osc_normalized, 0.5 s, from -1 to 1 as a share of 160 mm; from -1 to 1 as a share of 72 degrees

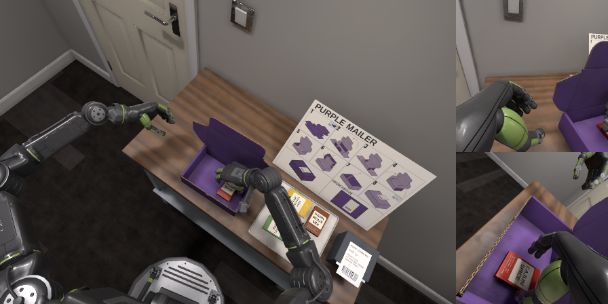R 516 -56 897, 0 -1 -100, 22 98 -1, 66, tips 15 6 125, 24 87 126, 6 87 125, -10 40 65, -22 39 58. L 595 214 1008, -3 -70 -71, -97 19 -15, 34, tips 15 -22 124, 21 -72 125, 4 -71 125, -12 -72 121, -27 -74 110. Base. Camera 219 -92 1810, 41 9 -91, 35 -93 7

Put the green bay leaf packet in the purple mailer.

[-0.116, -0.339, 0.375, -0.005, 0.003, -0.037, -0.44, 0.000, -0.009, 0.000, 0.000, 0.008, 0.000, 0.000, 0.009, 0.000, 0.000, 0.000, 0.000, -0.002, -0.001, 0.007, 0.000, 0.000, 0.000, 0.000, 0.000, 0.000, 0.28, 0.000, 0.000, 0.000, 0.000, 0.000, 0.000, 0.000, 0.000, 0.000, 0.000, 0.000, 0.000, 0.000, 0.000, 0.000, 0.000, 0.000, 0.000]
